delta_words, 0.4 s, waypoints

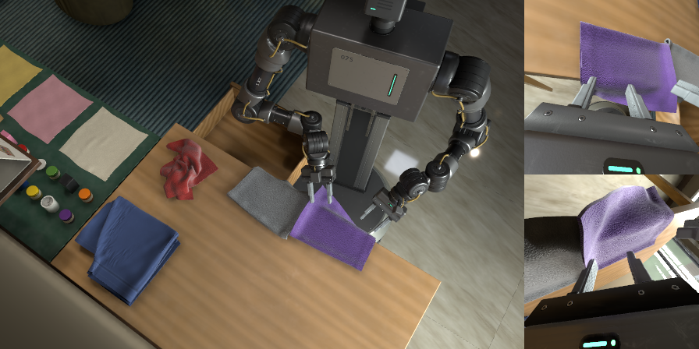R 163 1617 725, 9 69 -72, 92 -33 -20, 53. L 328 1616 638, -59 72 -36, -71 -25 65, 53. Base. Camera 2482, -2 89 46, 100 3 0

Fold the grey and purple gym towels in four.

R left 9 up 42 away 2 open 4 L left 1 up 42 near 3 tipaway 0 open 4 B500500500
